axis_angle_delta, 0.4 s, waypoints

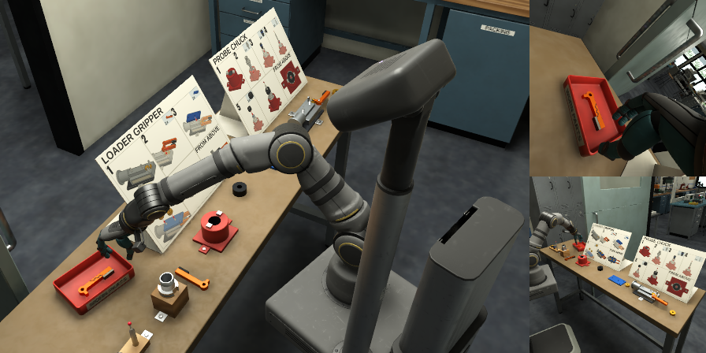R 484 366 88, 1 0 -100, 83 56 0, 40, tips 12 13 105, 18 65 105, 3 66 105. Base. Camera -311 681 1048, 52 -53 -67, -71 -71 1

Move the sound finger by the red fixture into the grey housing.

position: -7.0 -9.9 -0.3; rotation: 0.01 0.02 1.00 29.9; gripper: 4.0; thumb: 0.0 0.0 0.0; index: 0.0 0.0 0.0; middle: 0.0 0.0 0.0
base: 0.0 0.0 0.0
